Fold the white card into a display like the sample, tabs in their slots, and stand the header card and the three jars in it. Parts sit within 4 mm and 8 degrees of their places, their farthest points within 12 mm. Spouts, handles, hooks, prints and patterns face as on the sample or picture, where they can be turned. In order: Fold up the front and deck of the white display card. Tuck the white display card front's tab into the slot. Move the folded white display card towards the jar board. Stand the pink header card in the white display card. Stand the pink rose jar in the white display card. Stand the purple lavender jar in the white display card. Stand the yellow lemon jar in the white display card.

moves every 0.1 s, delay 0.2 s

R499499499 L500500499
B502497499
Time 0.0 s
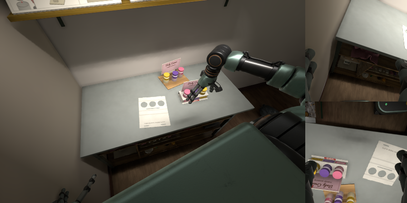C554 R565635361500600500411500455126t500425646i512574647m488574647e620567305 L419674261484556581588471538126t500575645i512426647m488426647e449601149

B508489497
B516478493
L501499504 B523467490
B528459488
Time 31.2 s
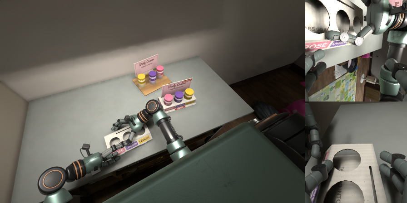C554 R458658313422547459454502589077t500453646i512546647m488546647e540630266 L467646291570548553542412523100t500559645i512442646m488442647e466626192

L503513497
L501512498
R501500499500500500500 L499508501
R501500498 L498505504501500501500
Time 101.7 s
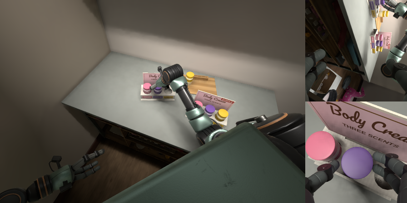C554 R510647389476586545589501545055t500464645i512535646m488535646e560624297 L448637281569547555540412525100t500559645i512442647m488442647e419614170

R537484499500507500500
R548490501500509500500
R550492503500509500500
R549493508499509500500
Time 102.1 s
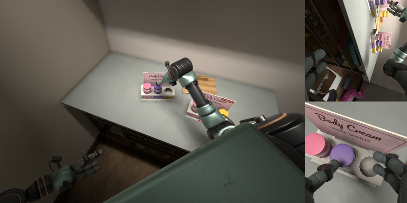C554 R524640388480586547593501537055t500464645i512535646m488535646e577619300 L448637280569547555540412525100t500559645i512442647m488442647e419614170

R546493514499509499500
R543493520500510499500
R541493525500510500500
R539493530500509500500
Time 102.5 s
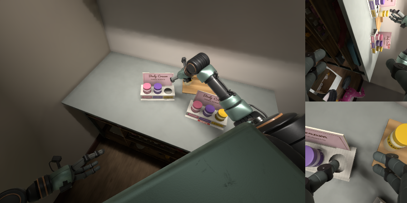C554 R545637395488586549597500523055t500464645i512535646m488535646e596607303 L448637281569547555540412525100t500559645i512442647m488442647e419614170

R535493531500509499500
R529495528500508499500
R523497522501506499500
R512502513501503500500
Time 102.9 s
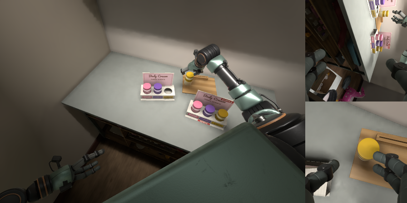C554 R559635406494587549599500511055t500464645i512535646m488535646e598601308 L448637281569547555540412525100t500559645i512442647m488442647e419614170

R504506504
R500505500
hold
hold
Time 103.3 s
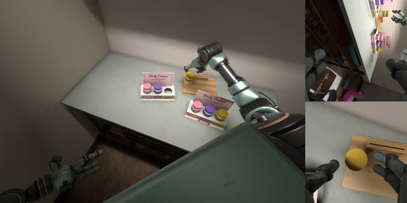C554 R564637412496587550600500508055t500464645i512535646m488535646e596601310 L448637280569547555540412525100t500559645i512442647m488442647e419614169

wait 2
R500503499t500497500i500503500m500503500
R500507500
R500512502
R500517503
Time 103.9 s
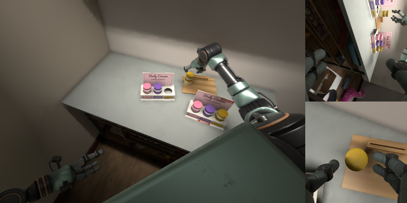C554 R564638412496586550600500508057t500462645i512536646m488537646e595602310 L448637280569547555540412525100t500559645i512442647m488442647e419614170

R500519503
R500518503
R500513502
R500508501
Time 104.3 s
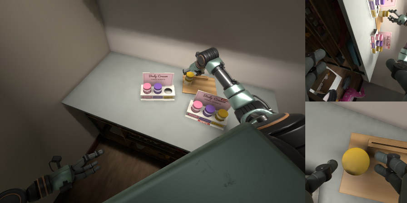C554 R564646413496587550600500508060t500461645i512538646m488538646e592605310 L448637280569547555540412525100t500559645i512442647m488442647e419614169

hold
hold
hold
hold
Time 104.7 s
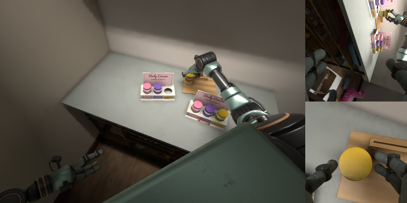C554 R564649414496587550600500508060t500461645i512538646m488538646e590606310 L448637280569547555540412525100t500559645i512442647m488442647e419614169

hold
R501498499
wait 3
Rt500505500i500495500m500495500
hold
hold
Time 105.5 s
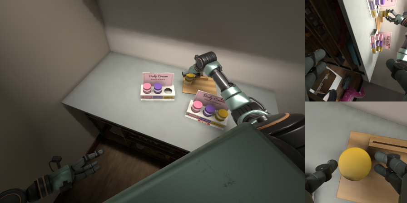C554 R564649414496586550600500508059t500462645i512537646m488537646e591606310 L448637280569547555540412525100t500559645i512442647m488442647e419614169

Rt500504500i500495500m500496500
Rt500504500i500495500m500495500
Rt500504500
Rt500501500i500495500m500496500
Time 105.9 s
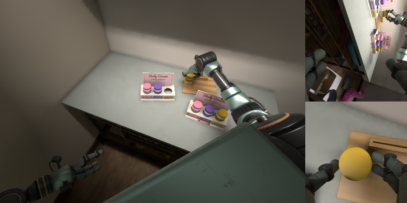C554 R564649414496586550600500508048t500467645i512531646m488532646e591606310 L448637280569547555540412525100t500559645i512442647m488442647e419614169

Rt500499500i500501500m500496500
Rt500504500i500497500m500498500
Rt500513497i500492498m500493498
Rt500521494i500485496m500487497
Rt500522493i500483496m500485496
Rt500522494i500482496m500484496
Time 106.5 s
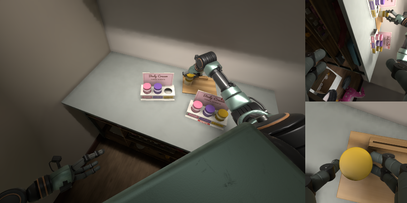C554 R564649414496586550600500508044t500468645i512530647m488529646e591606310 L448637280569547555540412525100t500559645i512442647m488442647e419614169

Rm500484496
hold
Ri500482495
hold
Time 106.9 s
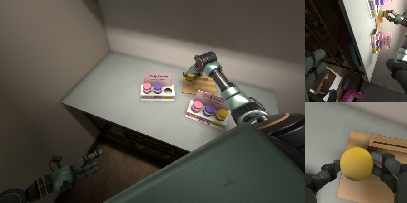C554 R564649414496586550600500508042t500470645i512530646m488528646e591606310 L448637280569547555540412525100t500559645i512442647m488442647e419614169

R500496499
R500492499
R498486495
R495481489500498500500
R490481478500495499500
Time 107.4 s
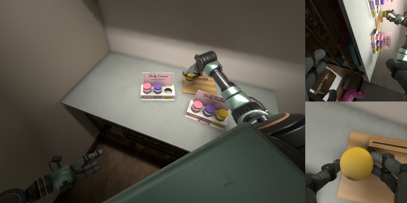C554 R564647414496586550600500508042t500470645i512529646m488528646e592605309 L448637280569547555540412525100t500559645i512442647m488442647e419614169

R484486465500492500500
R480490457500491500500
R478491455500490500500
R474491459500489500500
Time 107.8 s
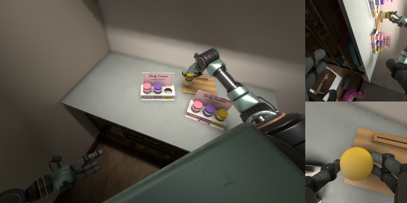C554 R559641405493586550599500515042t500470645i512529646m488528646e599602305 L448637280569547555540412525100t500559645i512442647m488442647e419614169

R467491466499488501500
R460492480499488501500
R455493497500489500500
R458495507500491500500
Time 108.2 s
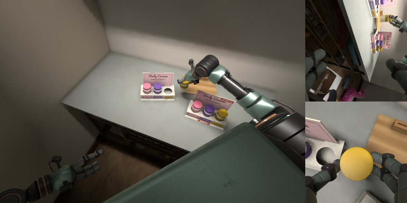C554 R545638387484587547595500533042t500470645i512529646m488528646e603603300 L448637281569547555540412525100t500559645i512442647m488442647e419614170

R465498509500492500500
R479502506500495500500
R491506502
R499507500
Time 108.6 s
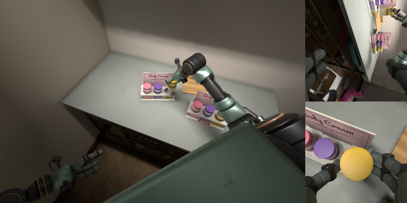C554 R530637389478587545590500544042t500470645i512529646m488528646e586614302 L448637281569547555540412525100t500559645i512442647m488442647e419614169

hold
hold
hold
R500501498501500501500
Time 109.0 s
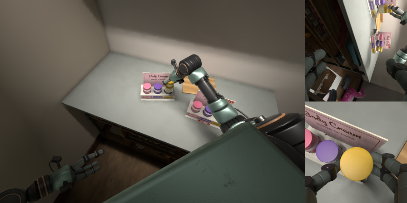C554 R527639390477587545589500545042t500470645i512529646m488528646e582616302 L448637280569547555540412525100t500559645i512442647m488442647e419614169

R499504497501500502500
R499505497
R500507498500500501500
R500510499
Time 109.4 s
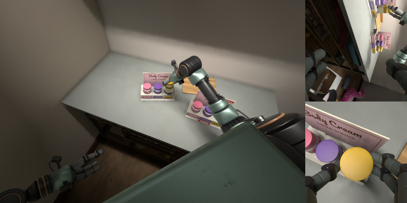C554 R527641389476586545589501545042t500470645i512529646m488528646e583617300 L448637280569547555540412525100t500559645i512442647m488442647e419614169

R500513499
R500515499
R500515499
R500511499
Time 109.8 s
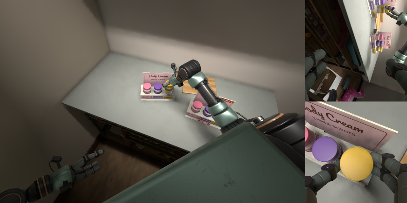C554 R527645389476586545589502545042t500470645i512529646m488528646e582618299 L448637280569547555540412525100t500559645i512442647m488442647e419614170

R500505499
R501502499
hold
hold
